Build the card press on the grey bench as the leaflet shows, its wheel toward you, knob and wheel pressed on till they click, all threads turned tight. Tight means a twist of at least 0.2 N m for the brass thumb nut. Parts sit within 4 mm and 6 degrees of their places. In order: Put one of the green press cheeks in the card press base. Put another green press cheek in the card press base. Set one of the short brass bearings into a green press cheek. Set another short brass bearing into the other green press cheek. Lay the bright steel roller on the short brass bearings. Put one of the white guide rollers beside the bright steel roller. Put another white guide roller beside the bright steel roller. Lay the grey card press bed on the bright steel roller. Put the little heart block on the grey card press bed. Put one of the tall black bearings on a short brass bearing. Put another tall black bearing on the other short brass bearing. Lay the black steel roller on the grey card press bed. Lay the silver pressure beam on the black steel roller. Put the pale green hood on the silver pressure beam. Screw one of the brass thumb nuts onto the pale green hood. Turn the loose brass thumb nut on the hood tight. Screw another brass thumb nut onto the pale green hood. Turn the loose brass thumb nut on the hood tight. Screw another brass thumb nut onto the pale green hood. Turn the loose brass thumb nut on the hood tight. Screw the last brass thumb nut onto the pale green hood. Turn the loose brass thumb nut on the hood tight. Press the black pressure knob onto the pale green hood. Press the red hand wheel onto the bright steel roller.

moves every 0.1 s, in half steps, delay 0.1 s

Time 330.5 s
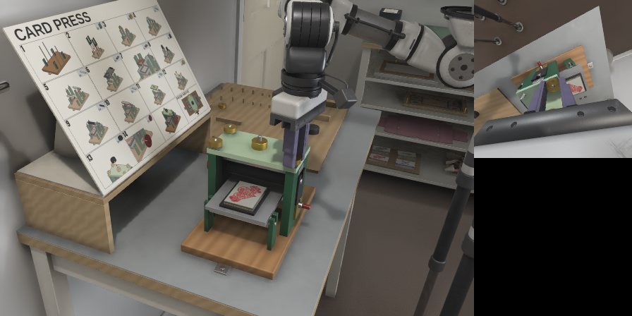C529 R529593419501600499429500429025e542541510

R499500502503608499500
R499500502503608499500
R499500502503608499500e503492499
R499500502502608501500e500500500
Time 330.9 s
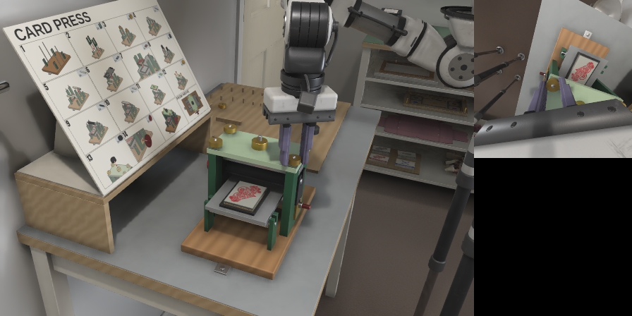C529 R529593419501600499400501500025e544536510

R499500502503608499500
R501500503501608498500e500500500
R501500503500608500500e498504499
R501500503500608500500
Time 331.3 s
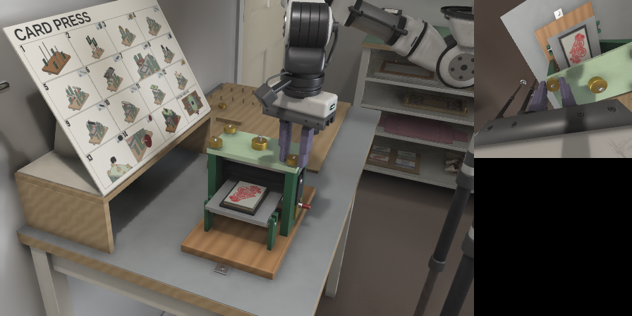C529 R529593419501600499429501570025e544536510

R500500500501608498500e499502497
R498500499501608498500e498506499
R498500499500608500500e501498498
R497500501502608501500e498504499
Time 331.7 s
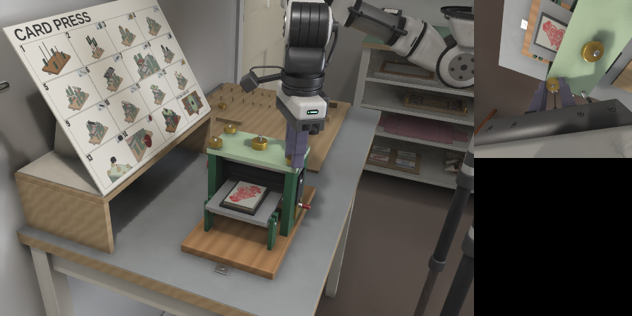C529 R530593419501600499497501600023e544536510

R499500502502610501500
R499500502501604498500
R499500502500568500500e504488499
R500500500500528500500
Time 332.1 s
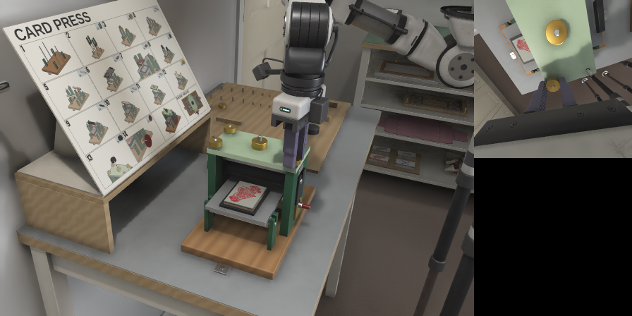C529 R529593419501600499559500581025e545534510

hold
hold
R500500500500546500500e494518500
R500500500501582498500
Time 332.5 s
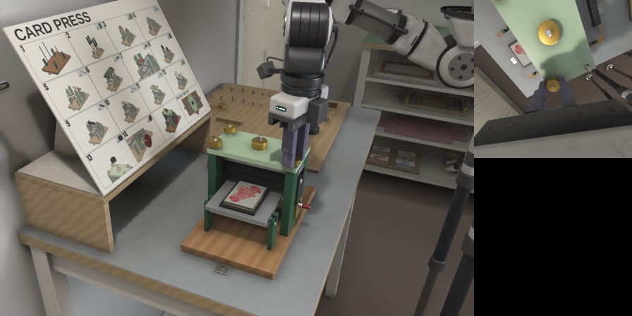C529 R529593419500600499570500572025e544536510

R500500500501564498500
R499500502502526501500
hold
R500500500500504500500
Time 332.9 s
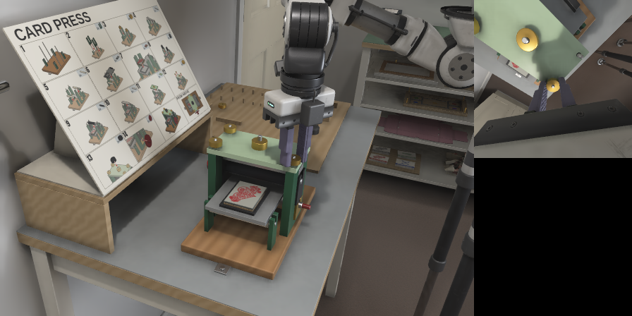C529 R529593419501600500587499550024e544535510

R500500500500504500515
hold
R500500500500502500500
hold
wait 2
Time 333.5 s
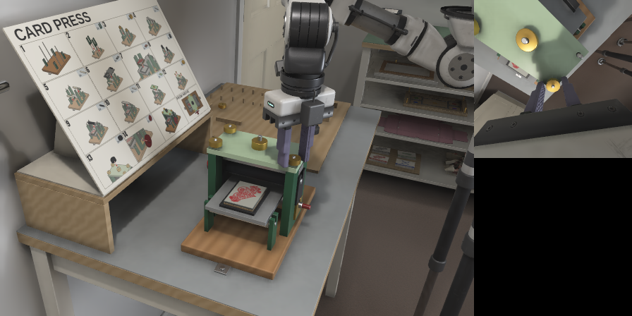C529 R529593419501600500587499549039e544535510

R500496500
R500480500
R500464506
R499458534500494500500
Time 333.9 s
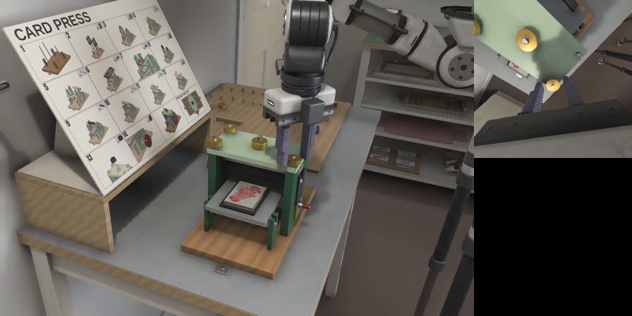C529 R529591419501600500587499549039e545533510

R496464566500488500500e515494560
R494488591500484500500
R495514602500482500500
R493526606500480500500
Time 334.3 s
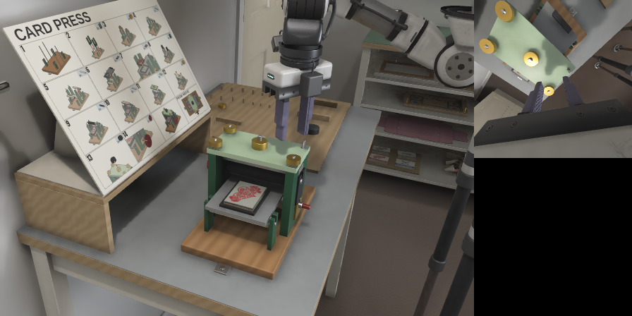C529 R528586434500600500583500556039e549534526

R493526606501480498500
R493526607501482498500
R493528606502482501500
R494528604502480501500e546532581
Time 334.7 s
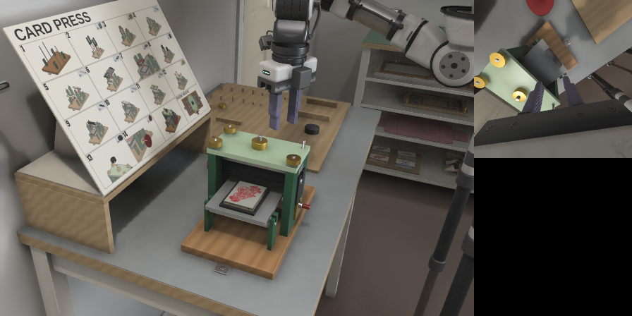C529 R527591456501600499574500567039e557539545

R493526601501480498500e548534576
R489524600501482498500e550534570
R488524597500484500500
R485524592502484501500
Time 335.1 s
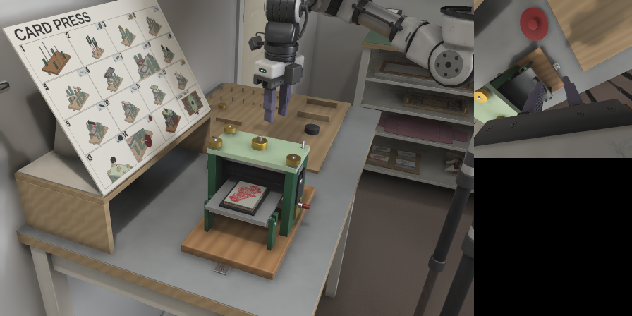C529 R525597477501600499564500577039e568546560

R486524590502484501500
R485522588500484500500
R483522585500484500500
R480520584502484501500
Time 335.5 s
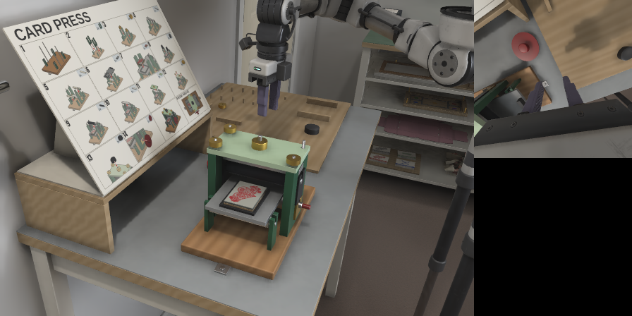C529 R521602496501600499554500584039e578551569

R481520580502486501500
R480520578500486500500
R479520575500486500500
R477520574500486500500
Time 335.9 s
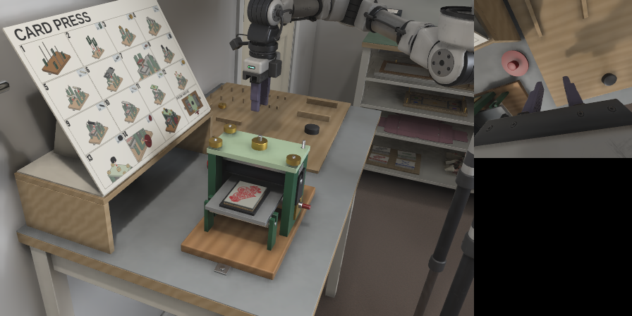C529 R517606513501600499545500589039e585555574

R478518571500486500500
R478518571502488501500
R477516566502488501500e514518509
R476516564500488500500
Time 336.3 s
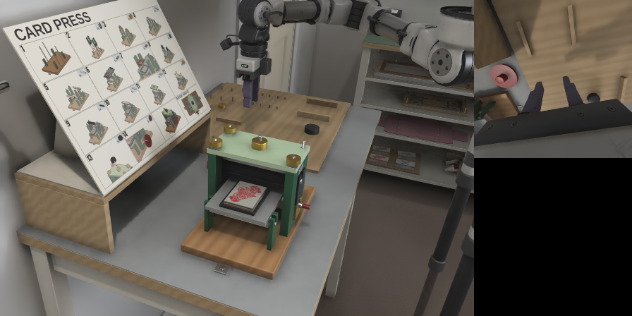C529 R512610528501600500536500593039e589558577

R476518564500488500500
R476518564500488500500
R475516561499488502500
R475514561501488503500
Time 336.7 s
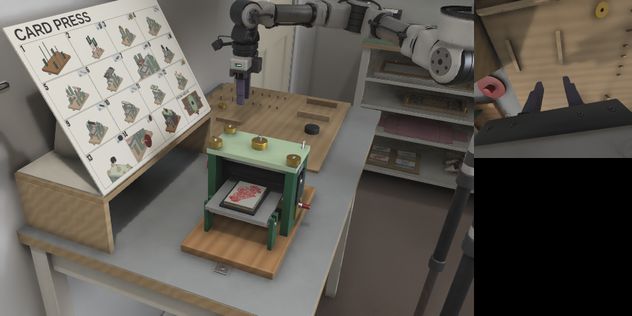C529 R507614541501600499527500596039e590561578

R475516561502488501500
R477516562500488500500
R475516561500490500500
R475516561502490501500
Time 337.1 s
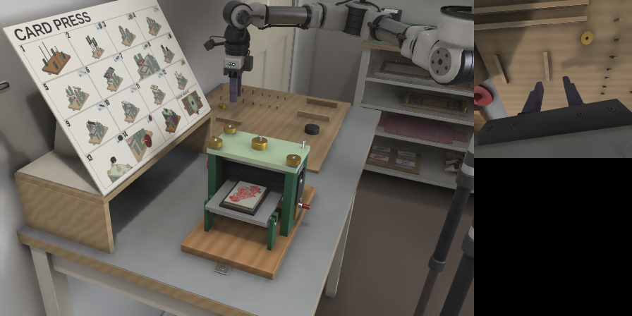C529 R502617554501600499519501598039e589562577

R475516561502488501500
R475516561499488502500
R475516561499488502500
R475516561502488501500
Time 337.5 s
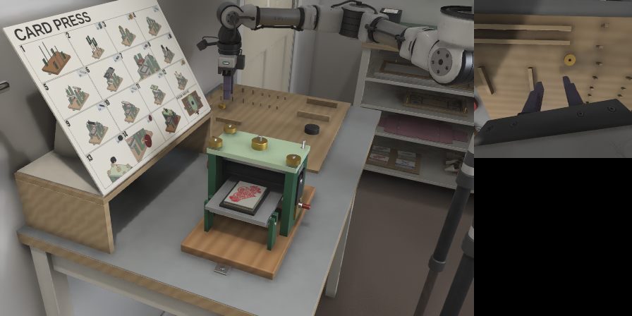C529 R496621567501600499511501599039e587564576

R478514558502488501500
R487510538
hold
R497500501
